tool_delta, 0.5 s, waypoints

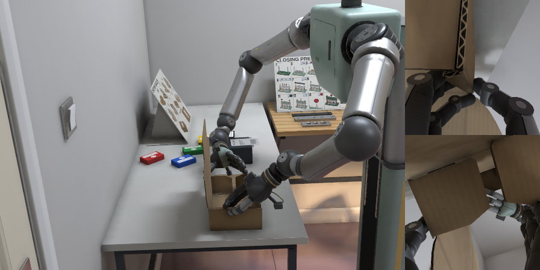R 38 724 1541, 5 23 -97, 96 -26 -1, 117, tips 0 -61 143, 23 77 145, 0 73 147, -23 74 146. L 48 728 1305, -74 66 8, -12 -2 -99, 17, tips 0 8 143, 23 -16 148, 0 -27 147, -23 -2 141. Base. Camera 1598, -2 34 94, 100 6 0

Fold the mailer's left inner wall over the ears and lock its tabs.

R503500500500499503496t500504500i500495502m500501500r500500500 L510501505498497503485t500494498i500507498m500500500r500493505 B500500500
